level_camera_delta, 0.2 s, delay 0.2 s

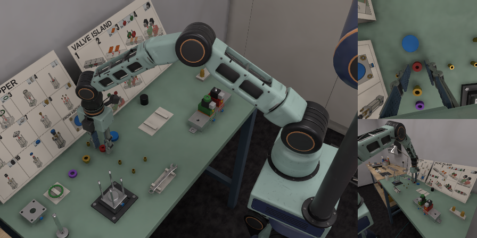R -258 1090 844, 0 100 0, 88 0 -47, 41. Base. Camera 1115, 0 75 66, 100 0 0

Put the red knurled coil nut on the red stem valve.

R500500500500500500479 B500500500
